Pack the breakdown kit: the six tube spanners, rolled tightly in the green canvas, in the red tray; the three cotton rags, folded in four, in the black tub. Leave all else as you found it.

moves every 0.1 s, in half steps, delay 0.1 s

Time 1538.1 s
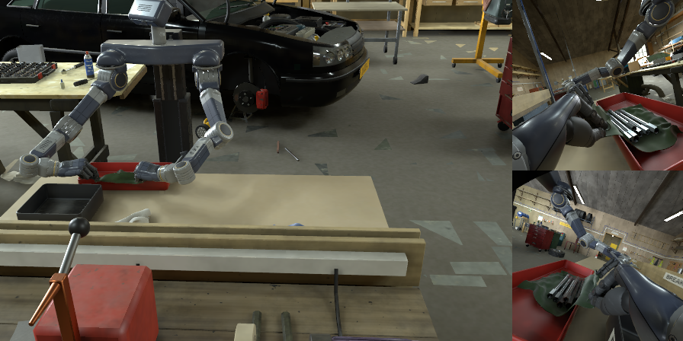C525 R342719689556576534581442495000t515544624i523547625m506550627r490543556l478542551e304689744 L388720687452572550582557496000t515461625i526454624m506455624r490457556l478458551e462692727

hold
hold
hold
hold
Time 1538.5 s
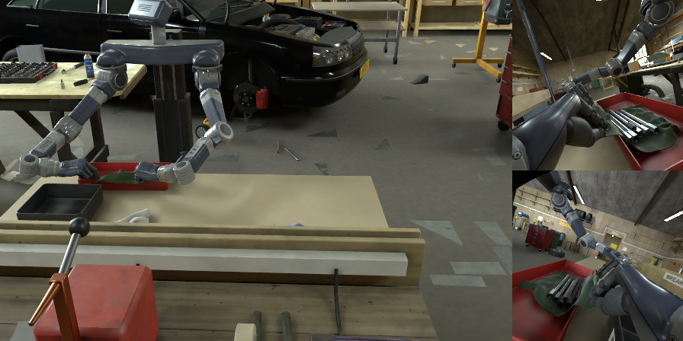C525 R342719689556576534581442495000t515544624i523547625m506550627r490543556l478542551e304689744 L388720687452572550582557496000t515461625i526454624m506455624r490457556l478458551e462692727

hold
hold
hold
hold
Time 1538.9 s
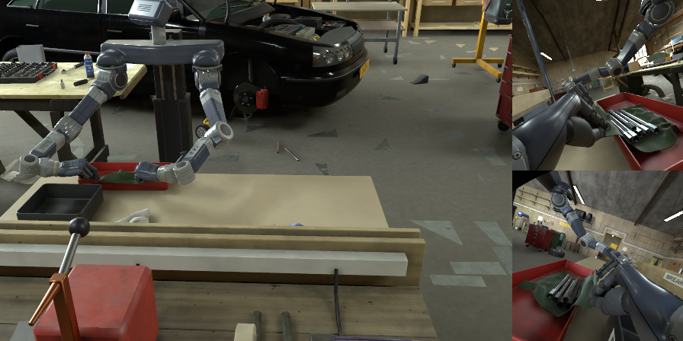C525 R342719689556576534581442495000t515544624i523547625m506550627r490543556l478542551e304689744 L388720687452572550582557496000t515461625i526454624m506455624r490457556l478458551e462692727

hold
hold
hold
hold
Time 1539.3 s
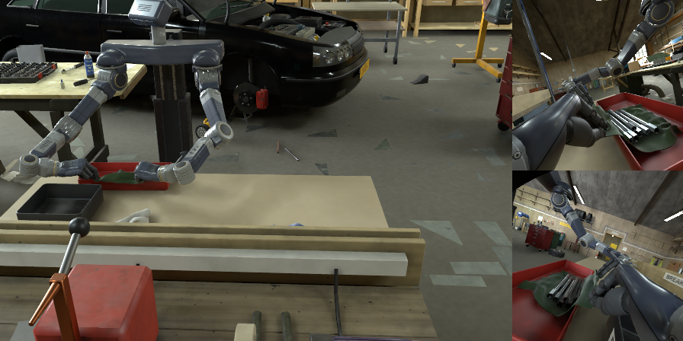C525 R342719689556576534581442495000t515544624i523547625m506550627r490543556l478542551e304689744 L388720687452572550582557496000t515461625i526454624m506455624r490457556l478458551e462692727

hold
hold
hold
hold
